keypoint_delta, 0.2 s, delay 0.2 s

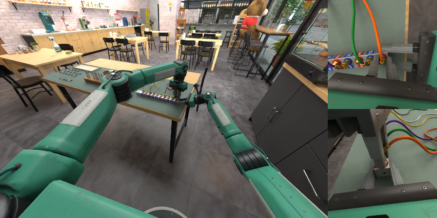R 100 453 624, -86 38 35, 38 0 92, 35. L 91 423 634, -1 100 -1, 76 0 -66, 18. Camera 473, 0 64 77, 100 0 0

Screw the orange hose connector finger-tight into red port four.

R501499500503501509495501490 L500500499509501534492501469
